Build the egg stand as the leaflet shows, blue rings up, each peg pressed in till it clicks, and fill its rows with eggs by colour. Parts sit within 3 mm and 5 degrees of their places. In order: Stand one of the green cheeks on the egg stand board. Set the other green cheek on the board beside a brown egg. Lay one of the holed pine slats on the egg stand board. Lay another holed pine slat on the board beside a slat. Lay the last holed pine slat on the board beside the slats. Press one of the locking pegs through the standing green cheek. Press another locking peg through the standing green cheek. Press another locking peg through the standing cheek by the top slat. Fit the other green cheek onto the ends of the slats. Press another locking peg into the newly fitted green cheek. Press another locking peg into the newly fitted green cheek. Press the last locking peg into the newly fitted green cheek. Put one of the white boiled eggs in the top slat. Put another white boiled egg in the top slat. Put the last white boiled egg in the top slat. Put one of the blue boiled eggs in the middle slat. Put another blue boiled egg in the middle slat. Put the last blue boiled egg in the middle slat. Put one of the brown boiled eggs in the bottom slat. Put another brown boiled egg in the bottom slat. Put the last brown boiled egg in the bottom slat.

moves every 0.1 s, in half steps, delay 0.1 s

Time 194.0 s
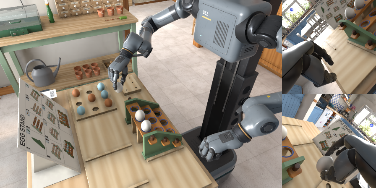C540 R471651449485597480442475422023t516518623i526572625m506545564r486542557e512624565 L560666361488599498598512515010t517473623i525436625m506456575r487460566e672600389

R580504431
R568514439
R549528450
R527538466
R506540481
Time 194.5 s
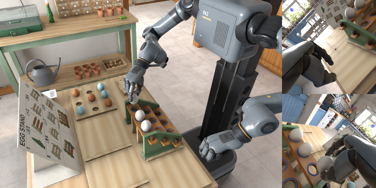C540 R490656431485597480442475422023t516518623i526572625m506545564r486542557e513633549 L560666360488599498598512515010t517473623i525436625m506456575r487460566e672601389

R497530492
R497516499
R500502500
hold
hold
hold
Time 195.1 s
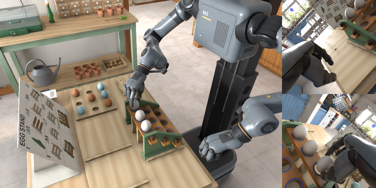C540 R490661429485597480442475422023t516518623i526572625m506545564r486542557e515636547 L560666361488599498598512515010t517473623i525436625m506456575r487460566e672601389

R500504500
R499510498
R499510498
R500508500
R500506500
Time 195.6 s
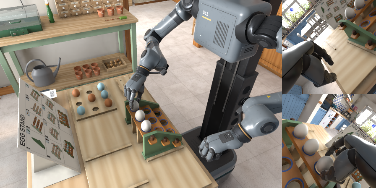C540 R490663429485597480442475422023t516518623i526572625m506545564r486542557e516636547 L560666360488599498598512515010t517473623i525436625m506456575r487460566e672601389

R500506500
R500504500
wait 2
R500504500t501506500i499494499
Rt500501500i500500501
Rt500499500i500501500
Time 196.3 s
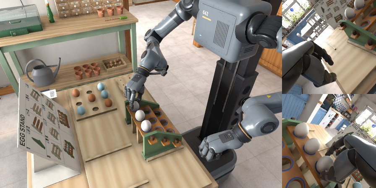C540 R490663429485597479442475422024t516518623i526572625m506545564r486542557e516637547 L560666361488599498598512515010t517473623i525436625m506456575r487460566e672601389

Rt500498500i500501500
Rt500498500i500502499
Rt500497500i500502500
Ri500503500
Ri500503500m500499503r500499502
Rt501501500m500500506r500499505
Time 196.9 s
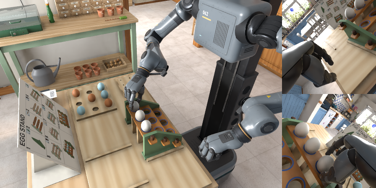C540 R490664428485597480442475422029t516514623i526575625m506545564r486542557e516637547 L560666360488599498598512515010t517473623i525436625m506456575r487460566e672601389

Rm500500506r500498506
R500488500m500500506r500499506
R500468500m500499505r500499505e487484498
R487460506503498503500
R465466516506496506500m500500502
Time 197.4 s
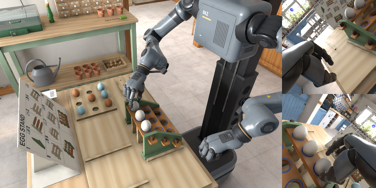C540 R490660429485597480443475422029t517515623i526578625m506544573r487540565e515635547 L560666360488599498598512515010t517473623i525436625m506456575r487460566e672600389

R441480524507492508500
R419496529510490509500m500500501
R406508534512490511500
R401510533513490513500
R403510532513488513500
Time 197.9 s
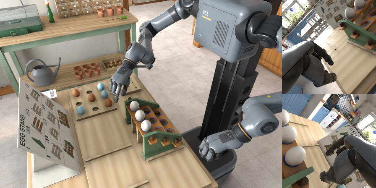C540 R471658436478597487451478416029t517515623i526578625m506544575r487540566e508627551 L559666361488599498598512515010t517473623i525436625m506456575r487460566e672600389

R405508532511488513500
R406510534511490513500
R406514534511490513500
R405518530511490513500
R405524525511490513500
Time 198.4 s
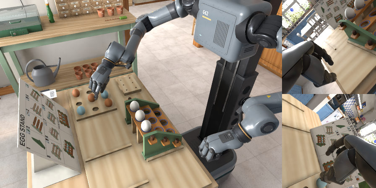C540 R445661445468594495463482409029t517515623i526578625m506544575r487540566e503617553 L560666361488599498598512515010t517473623i525436625m506456575r487460566e672600389

R410534522510492511500
R417544515508494510500
R430548511505494509500
R445550506504496507500
R463546504502498506500
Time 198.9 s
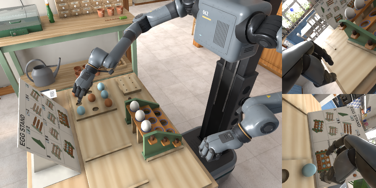C540 R422672450460591499471487405029t517515623i526578625m506544575r487540566e500614545 L559666360488599498598512515010t517473623i525436625m506456575r487460566e672600389

R482540502501498504500
R494528500
hold
R500504500
hold
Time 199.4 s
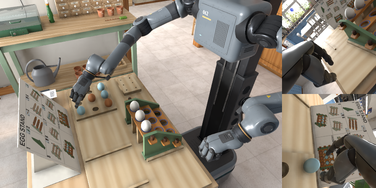C540 R418679450458591500473487405029t517515623i526578625m506544575r487540566e500616539 L560666361488599498598512515010t517473623i525436625m506456575r487460566e672600389

hold
R501518497
R501536497
R501544497502500499500
R501540497
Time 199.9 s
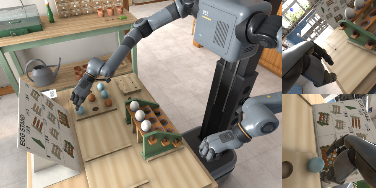C540 R418684450458591500472487405029t517515623i526578625m506544575r487540566e501617537 L560666361488599498598512515010t517473623i525436625m506456575r487460566e672600389

R501532497
R500524500
R500512500
hold
hold
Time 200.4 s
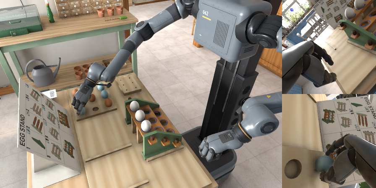C540 R418691449458591500472488405029t517515623i526578625m506544575r487540566e502620533 L560666360488599498598512515010t517473623i525436625m506456575r487460566e672600389

hold
Rt500505500i499494500
hold
Ri499494500
Rt501500500i500498499
Rt501504500i500494499m500500499
Rt501508499i499491498m500500497r500500497
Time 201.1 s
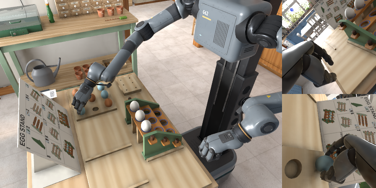C540 R419691449458591501472488405024t517518624i526573625m506544575r487540566e502620533 L560666361488599498598512515010t517473623i525436625m506456575r487460566e672600389

Rt500511498i499489498
Rm500500497r500500497
R502486499t501511499i499489498m500500497r500500497
R502460499t502511499m500500497r500500497e489482523
R515436501m500500497r500500497e487476542
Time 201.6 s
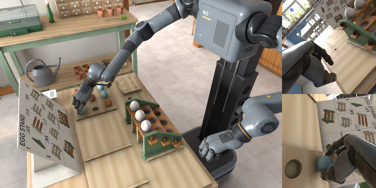C540 R419690449458591501472488405022t516519623i526572625m506544571r487540562e502620533 L559667360488599498598512515010t517473623i525436625m506456575r487460566e672600389

R540422499m500500497r500500497
R563420500
R576422500m500500497r500501498
R582426498
R583430497499500498500
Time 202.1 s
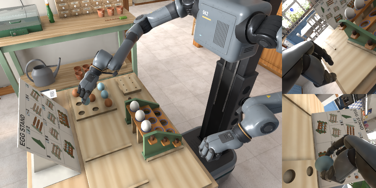C540 R430671449457590500472487405022t516519624i526572625m506544566r487540558e501616548 L560666361488599498598512515010t517473623i525436625m506456575r487460566e672600389

R587436496m500501498r500501499
R590442493
R598454490499500498500
R602464485e504500513
R606478481500500500500
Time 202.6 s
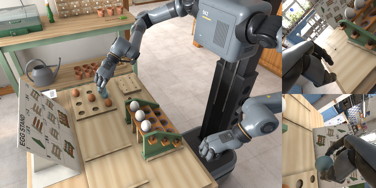C540 R454654448458591500472486405023t516519624i526571625m506545563r487542557e503614558 L559666361488599499598512515010t517473623i525436625m506456575r487460566e672600389

R606490477
R607498475
R607500475
R607502475500498500500
R607508475
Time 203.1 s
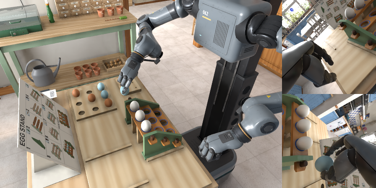C540 R482651442457590499472486405023t516519624i526572625m506545563r487542557e505620555 L559666360488599498598512515010t517473623i525436625m506456575r487460566e672600389

R597522476
R580546480e520538470
R554564484e520532483
R523570488e519526494
R503564491e516520499
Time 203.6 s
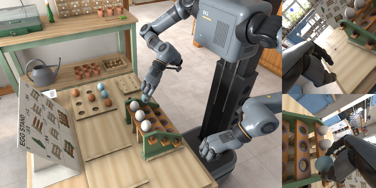C540 R505659436457590499473486405023t516519624i526572625m506545563r487542557e510630547 L560666360488599498598512515010t517473623i525436625m506456575r487460566e672600389

R493550492e511514501
R494532494e506508500
R497514497t503511498r500501499e503504501
Re501500502
R501500502
